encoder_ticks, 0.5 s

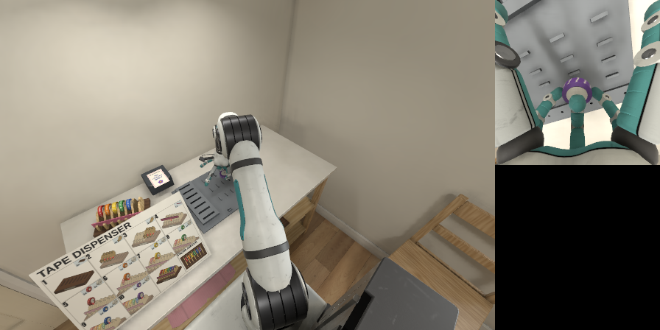R joints 27 49 77 5 54 47, 641 -276 853, 3 7 -100, 22 -97 -6, 98, tips 0 -119 127, 112 -37 129, 19 26 148, 12 -17 93, -32 -10 148. Torso joints 647. Base. Camera 5 128 1599, 54 -50 -68, -67 -74 0
2356,2610,2925,2108,2659,2585,98,0,-119,127,112,-37,129,19,26,148,12,-17,93,-32,-10,148,647,0,0,2048

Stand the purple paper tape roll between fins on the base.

2240,2552,2954,2097,2681,2709,83,0,-118,127,112,-36,129,11,20,145,12,-17,93,-23,-5,145,647,0,0,2048
